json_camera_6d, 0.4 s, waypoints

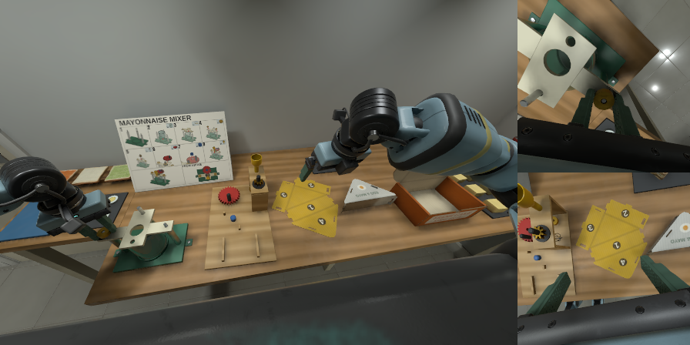R 178 1 478, -7 45 89, 97 -18 17, 109. L -426 162 473, 0 72 69, -83 39 -40, 29. Base. Head -8 44. Camera 581, 0 -72 -70
{"right": {"position": [0.178, 0.001, 0.478], "rotation": [-0.240, -0.872, 0.427, 0.968, -0.182, 0.173], "gripper": 0.109}, "left": {"position": [-0.426, 0.162, 0.473], "rotation": [0.563, 0.572, -0.596, -0.826, 0.392, -0.404], "gripper": 0.029}, "base": [0.000, 0.000, 0.000], "head": [-0.141, 0.768]}

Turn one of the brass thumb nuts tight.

{"right": {"position": [0.178, 0.001, 0.478], "rotation": [-0.240, -0.872, 0.426, 0.968, -0.182, 0.173], "gripper": 0.109}, "left": {"position": [-0.426, 0.162, 0.473], "rotation": [0.592, 0.558, -0.582, -0.806, 0.412, -0.425], "gripper": 0.023}, "base": [0.000, 0.000, 0.000], "head": [-0.140, 0.767]}
